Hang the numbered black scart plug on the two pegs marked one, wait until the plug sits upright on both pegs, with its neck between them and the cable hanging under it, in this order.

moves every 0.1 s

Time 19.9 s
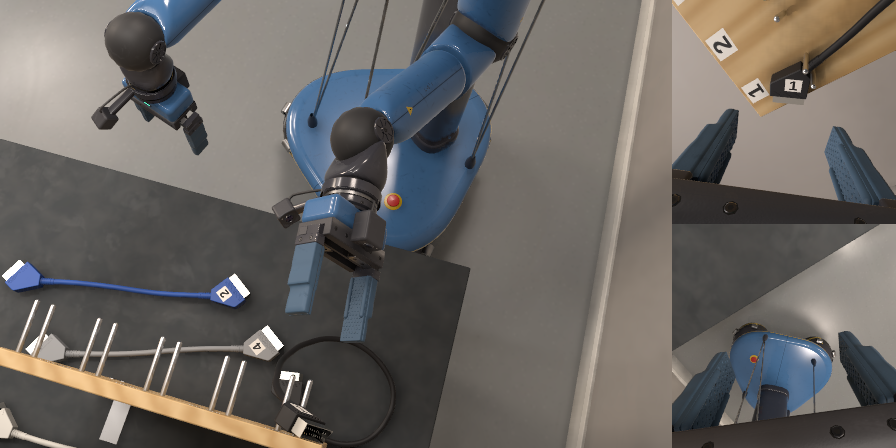C571 R436747373501600494419505558094e474702446 L498674282483489402563575480079e555711397

hold
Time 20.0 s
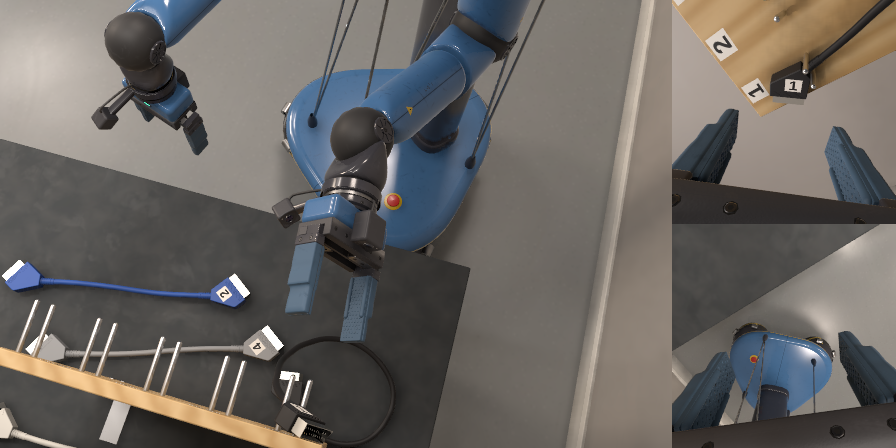C571 R436747373501600494419505558094e474702446 L498674282483489402563575480079e555711397

done
